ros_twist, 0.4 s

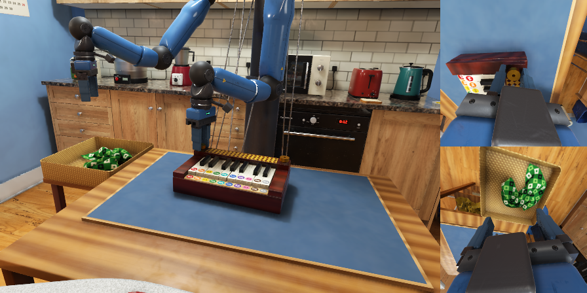R 623 -160 227, 0 0 -100, -50 -87 0, 94. L 399 222 106, 0 0 -100, -95 -31 0, 34. Base. Camera 886 913 401, -60 -73 -33, -78 63 3

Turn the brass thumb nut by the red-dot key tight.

right_twist: {linear: {x: 0.000, y: 0.000, z: 0.000}, angular: {x: 0.00, y: 0.00, z: 0.00}}
right_gripper: {position: 0.094}
left_twist: {linear: {x: -0.001, y: 0.002, z: 0.001}, angular: {x: 0.00, y: 0.00, z: 2.14}}
left_gripper: {position: 0.034}
cmd_vel: {linear: {x: 0.000, y: 0.000}, angular: {z: 0.000}}
